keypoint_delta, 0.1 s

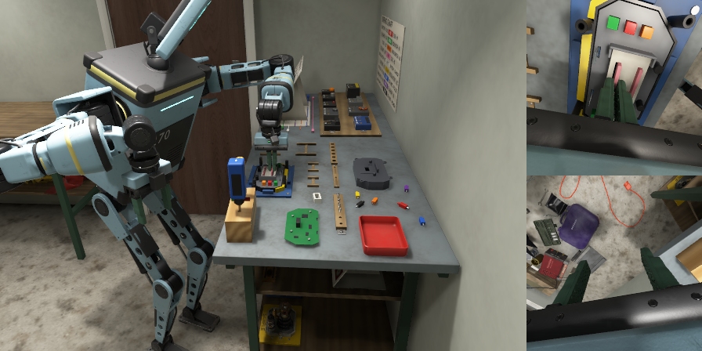R -292 506 840, 1 100 0, 59 0 81, 70. L 6 592 1255, 0 100 0, -99 0 11, 4. Base. Camera 650, -2 44 90, 100 4 0

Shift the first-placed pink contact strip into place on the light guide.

R500500500 L501499502505500499496500500 B500500500
